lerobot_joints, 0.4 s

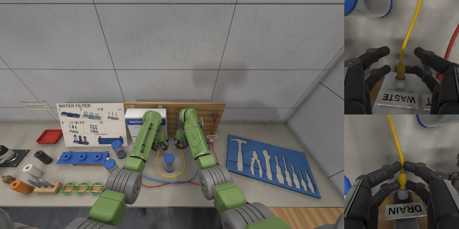R joints -13 25 21 55 142 124 61, 591 -54 93, -1 9 -100, 0 100 9, 0, tips 19 -7 145, 18 10 146, -18 12 145, -18 -9 145. L joints -11 13 42 42 45 -118 -38, 582 78 91, 1 -9 -100, -1 100 -9, 39, tips 18 27 146, 18 -27 147, -18 -27 147, -18 27 147. Torso joints 824. Base. Camera 119 1 834, 71 0 -71, 1 -100 0
{"right_j1.pos": -13.3, "right_j2.pos": 25.1, "right_j3.pos": 20.7, "right_j4.pos": 54.6, "right_j5.pos": 142.2, "right_j6.pos": 123.7, "right_j7.pos": 61.3, "right_grip.pos": 0, "right_thumb_x.pos": 18.7, "right_thumb_y.pos": -6.6, "right_thumb_z.pos": 145.2, "right_index_x.pos": 18.4, "right_index_y.pos": 9.9, "right_index_z.pos": 146.0, "right_middle_x.pos": -18.4, "right_middle_y.pos": 12.2, "right_middle_z.pos": 144.8, "right_ring_x.pos": -18.4, "right_ring_y.pos": -9.4, "right_ring_z.pos": 144.5, "left_j1.pos": -11.1, "left_j2.pos": 13.3, "left_j3.pos": 41.8, "left_j4.pos": 42.4, "left_j5.pos": 44.7, "left_j6.pos": -118.1, "left_j7.pos": -38.1, "left_grip.pos": 31, "left_thumb_x.pos": 18.4, "left_thumb_y.pos": 27.4, "left_thumb_z.pos": 146.3, "left_index_x.pos": 18.4, "left_index_y.pos": -27.2, "left_index_z.pos": 146.6, "left_middle_x.pos": -18.4, "left_middle_y.pos": -27.4, "left_middle_z.pos": 146.7, "left_ring_x.pos": -18.4, "left_ring_y.pos": 27.4, "left_ring_z.pos": 146.8, "t1.pos": 824.2, "forward.pos": 0.0, "left.pos": 0.0, "turn_left.pos": 0.0}

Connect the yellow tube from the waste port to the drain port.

{"right_j1.pos": -13.3, "right_j2.pos": 24.5, "right_j3.pos": 21.0, "right_j4.pos": 54.9, "right_j5.pos": 142.0, "right_j6.pos": 124.3, "right_j7.pos": 61.0, "right_grip.pos": 9, "right_thumb_x.pos": 18.7, "right_thumb_y.pos": -25.6, "right_thumb_z.pos": 146.3, "right_index_x.pos": 18.4, "right_index_y.pos": 24.9, "right_index_z.pos": 146.1, "right_middle_x.pos": -18.4, "right_middle_y.pos": 24.3, "right_middle_z.pos": 145.8, "right_ring_x.pos": -18.4, "right_ring_y.pos": -24.5, "right_ring_z.pos": 145.6, "left_j1.pos": -11.6, "left_j2.pos": 7.3, "left_j3.pos": 50.9, "left_j4.pos": 44.8, "left_j5.pos": 49.3, "left_j6.pos": -126.6, "left_j7.pos": -32.3, "left_grip.pos": 31, "left_thumb_x.pos": 18.7, "left_thumb_y.pos": 27.8, "left_thumb_z.pos": 146.3, "left_index_x.pos": 18.4, "left_index_y.pos": -27.9, "left_index_z.pos": 146.8, "left_middle_x.pos": -18.4, "left_middle_y.pos": -27.0, "left_middle_z.pos": 146.6, "left_ring_x.pos": -18.4, "left_ring_y.pos": 27.4, "left_ring_z.pos": 147.5, "t1.pos": 824.2, "forward.pos": 0.0, "left.pos": 0.0, "turn_left.pos": 0.0}
